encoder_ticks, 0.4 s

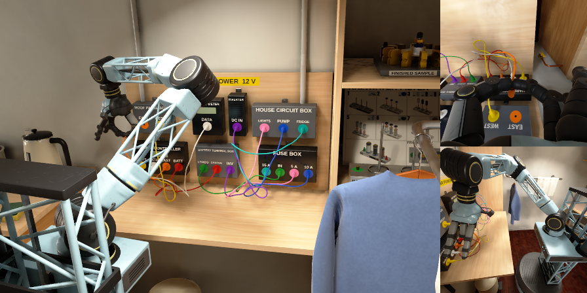R joints 38 51 100 108 -62 86 -16, 614 209 292, 19 -6 -98, 3 100 -5, 0, tips 0 -14 158, 30 117 163, 0 7 161, -30 119 162. Torso joints 461. Base. Camera -755 -720 836, 87 34 -35, 35 -94 -5
2481,2628,3181,3279,1348,3024,1871,0,0,-14,158,30,117,163,0,7,161,-30,119,162,461,0,0,2048

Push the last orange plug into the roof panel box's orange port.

2445,2678,3150,3200,1289,3034,1693,0,0,-10,156,30,117,163,0,0,157,-30,121,161,461,0,0,2048
